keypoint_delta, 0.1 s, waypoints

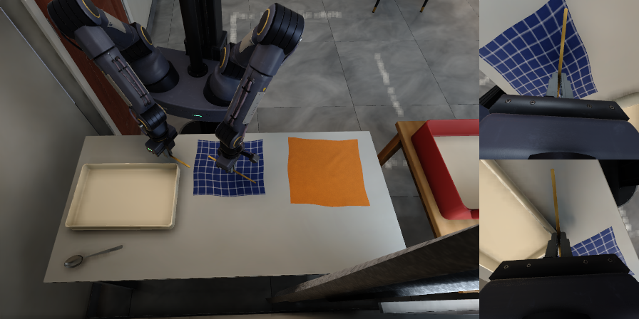R -262 899 523, 0 100 0, 53 0 85, 5. L -20 900 461, 0 100 0, -53 0 -85, 5. Base. Camera 986, 1 88 48, 100 -1 0

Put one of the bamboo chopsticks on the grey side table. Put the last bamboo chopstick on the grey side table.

R501500500502500505496500496 L500500500503500505498500496 B500499524
